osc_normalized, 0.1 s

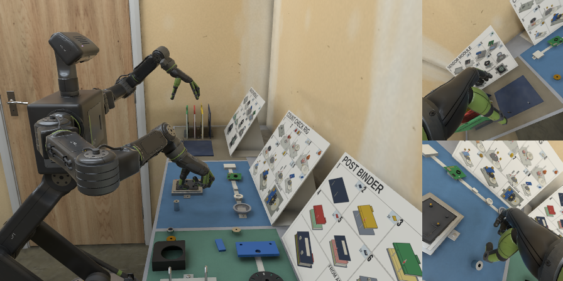R 458 -186 65, -1 0 -100, 100 6 -1, 26, tips 16 16 108, 17 72 108, 6 43 74, -10 40 66, -22 40 59. L 412 384 264, 1 0 -100, -100 0 -1, 96, tips 15 12 123, 21 -106 124, 4 -106 125, -13 -107 122, -28 -104 102. Base. Camera 446 -1166 565, 6 95 -32, 100 -6 1

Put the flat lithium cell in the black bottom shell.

[0.033, -0.117, -0.006, 0.000, 0.000, 0.013, 0.54, -0.003, 0.010, -0.007, 0.003, -0.033, -0.002, 0.000, -0.001, -0.017, 0.000, 0.000, 0.000, 0.005, 0.000, -0.007, 0.000, 0.000, 0.000, 0.000, 0.000, 0.000, -1.00, 0.000, 0.000, 0.000, 0.000, 0.000, 0.000, 0.000, 0.000, 0.000, 0.000, 0.000, 0.000, 0.000, 0.000, 0.000, 0.000, 0.000, 0.000]
